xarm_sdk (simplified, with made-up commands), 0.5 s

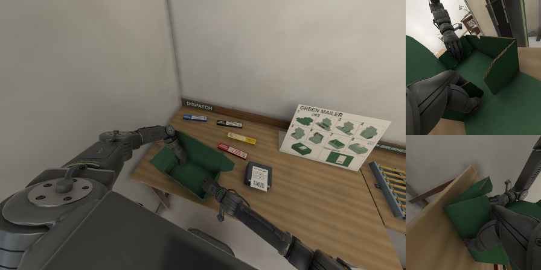R 363 92 23, 44 5 -90, 11 99 10, 31, tips 12 24 105, 18 69 105, 3 67 106, -10 63 102, -23 64 92. L 434 313 17, -8 0 -100, 26 96 -2, 0, tips 15 -34 104, 17 -44 106, 7 -42 104, -10 -38 100, -23 -39 92. Base. Head 24 49. Camera 120 31 730, 60 26 -76, 40 -92 0
right.set_servo_cartesian([363.4, 91.5, 23.3, 173.5, 25.7, 171.0])
right.set_gripper_position(327)
right.move_thumb(12.0, 24.4, 104.6)
right.move_index(18.1, 68.7, 105.2)
right.move_middle(2.9, 67.3, 105.6)
right.move_ring(-10.2, 62.5, 102.0)
right.move_little(-22.8, 63.9, 91.6)
left.set_servo_cartesian([434.0, 313.0, 16.6, -179.0, -4.5, 164.7])
left.set_gripper_position(0)
left.move_thumb(14.8, -34.4, 103.7)
left.move_index(17.2, -44.2, 105.6)
left.move_middle(6.6, -41.9, 103.6)
left.move_ring(-9.9, -37.8, 100.5)
left.move_little(-23.1, -39.3, 91.9)
base.move(0.0, 0.0, 0.0)
head.move(23.5, 49.5)

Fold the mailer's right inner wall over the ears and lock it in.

right.set_servo_cartesian([365.7, 91.3, 12.1, 173.6, 25.7, 171.3])
right.set_gripper_position(319)
right.move_thumb(12.8, 24.1, 103.7)
right.move_index(17.7, 66.9, 104.4)
right.move_middle(2.9, 67.5, 105.6)
right.move_ring(-10.2, 62.2, 102.0)
right.move_little(-22.8, 63.7, 91.6)
left.set_servo_cartesian([430.7, 313.5, 7.9, -179.0, -6.2, 164.9])
left.move_thumb(18.8, -70.0, 80.3)
left.move_index(15.8, -22.0, 93.5)
left.move_middle(4.3, -32.8, 98.5)
left.move_ring(-9.3, -36.3, 100.2)
left.move_little(-23.1, -39.4, 91.9)
base.move(-0.1, 0.1, 0.0)
